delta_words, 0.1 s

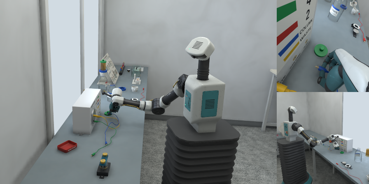R -173 864 1987, -25 96 -14, 9 17 98, 1, tips 18 35 106, 19 55 108, 6 46 61, -10 44 54, -22 43 49. Base. Camera 896, 2 32 95, 100 -5 0

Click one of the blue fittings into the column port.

R right 0 close 1t501513493i503486490m500500501r500500501l500500501 B500500500
